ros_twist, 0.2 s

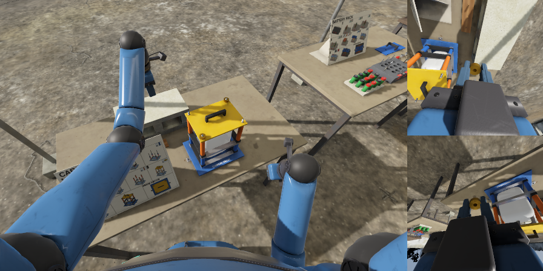R 387 -262 277, 36 -6 -93, -4 100 -8, 26. L 717 226 384, 15 0 -99, 89 44 13, 26. Base. Head 0 54. Camera 103 0 910, 58 0 -81, 0 -100 0

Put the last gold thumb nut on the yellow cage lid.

right_twist: {linear: {x: 0.000, y: 0.000, z: 0.000}, angular: {x: 0.00, y: 0.00, z: 0.00}}
right_gripper: {position: 0.000}
left_twist: {linear: {x: 0.000, y: 0.000, z: 0.000}, angular: {x: 0.00, y: 0.00, z: 0.00}}
left_gripper: {position: 0.000}
cmd_vel: {linear: {x: -0.067, y: -0.220}, angular: {z: 0.00}}
head: {pan: 0.00, tilt: 0.00}
